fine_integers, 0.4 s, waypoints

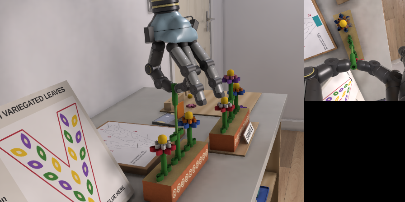R 493 657 224, -7 2 -100, -94 34 7, 8, tips 0 -19 158, 30 100 173, 0 12 160, -30 100 174. Camera 167 1375 442, 46 -84 -29, -89 -46 -7
49328,65739,22379,17786,-25269,-845,769,0,-1862,15760,3034,10020,17338,0,1237,16026,-3034,9973,17351

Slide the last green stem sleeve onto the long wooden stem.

49295,65790,21476,17790,-25283,-853,0,0,-1571,15649,3034,9995,17319,0,750,15847,-3034,9980,17344
